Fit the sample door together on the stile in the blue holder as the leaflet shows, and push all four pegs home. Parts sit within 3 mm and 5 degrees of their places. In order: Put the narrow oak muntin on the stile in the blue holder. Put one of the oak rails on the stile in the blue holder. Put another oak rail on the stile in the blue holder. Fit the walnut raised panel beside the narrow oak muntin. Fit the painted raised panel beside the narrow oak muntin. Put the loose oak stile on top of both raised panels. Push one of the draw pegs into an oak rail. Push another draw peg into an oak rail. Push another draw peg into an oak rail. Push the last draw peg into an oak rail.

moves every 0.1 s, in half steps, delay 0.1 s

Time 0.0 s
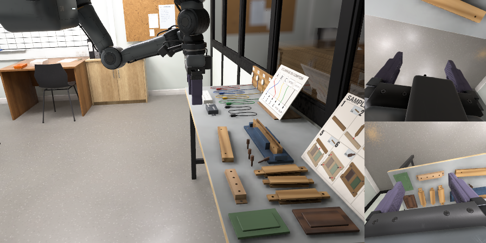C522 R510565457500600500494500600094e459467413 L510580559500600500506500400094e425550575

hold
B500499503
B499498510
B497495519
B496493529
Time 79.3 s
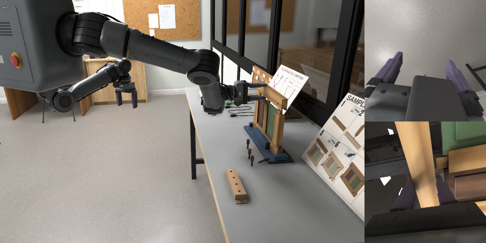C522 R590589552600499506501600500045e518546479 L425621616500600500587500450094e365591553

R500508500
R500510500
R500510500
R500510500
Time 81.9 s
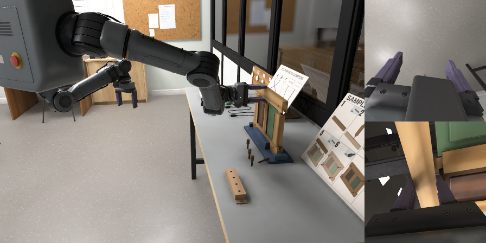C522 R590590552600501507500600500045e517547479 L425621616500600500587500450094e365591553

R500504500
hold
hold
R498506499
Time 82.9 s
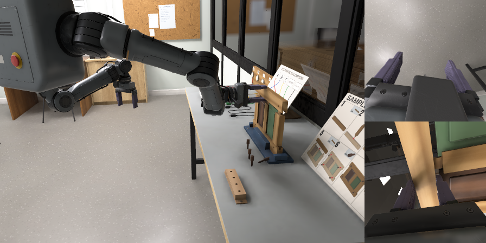C522 R591590552600500506500600500045e517548479 L425621616500600500587500450094e365591553

R500506500
hold
hold
R494506498
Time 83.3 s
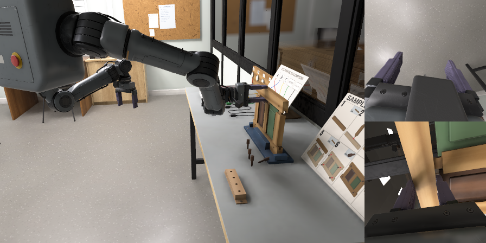C522 R591590552600500506500600500045e517548479 L425621616500600500587500450094e365591553

R493506495
hold
R494504498
hold
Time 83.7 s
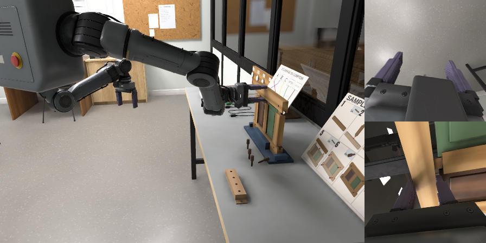C522 R590591551600500507500600499045e517548479 L425621616500600500587500450094e365591553

R503500497
hold
R503504499
R500506500
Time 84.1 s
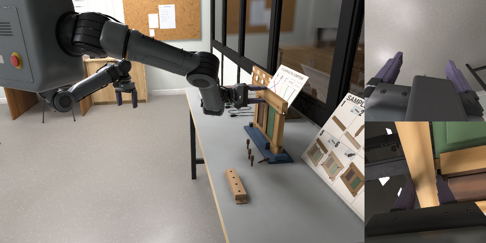C522 R590591551600501507499600500045e517548478 L425621616500600500587500450094e365591553

R500508500
R500506500
R500506500
R500508500
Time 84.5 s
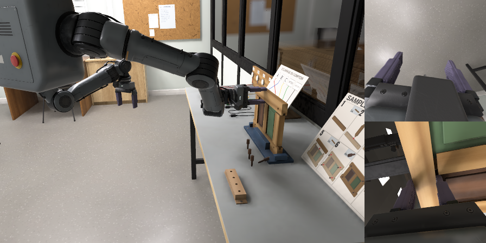C522 R590593551600501507499600500045e517549479 L425621616500600500587500450094e365591553

R500508500
R500506500
R501506498
R501508498
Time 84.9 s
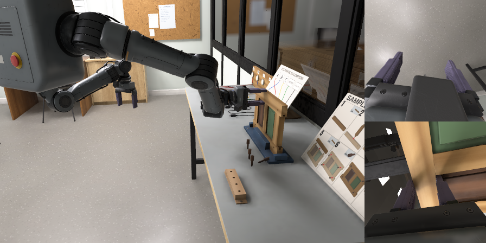C522 R590594551600500507500600500045e516550479 L425621616500600500587500450094e365591553

hold
R498510499
R496510499498500499500
R496508499
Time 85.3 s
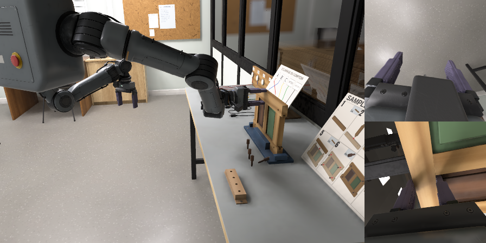C522 R591594551600500507500600500045e516550480 L425621616500600500587500450094e365591553

R496506499
R496506499497498501500
R500500500500500500500
R500500500
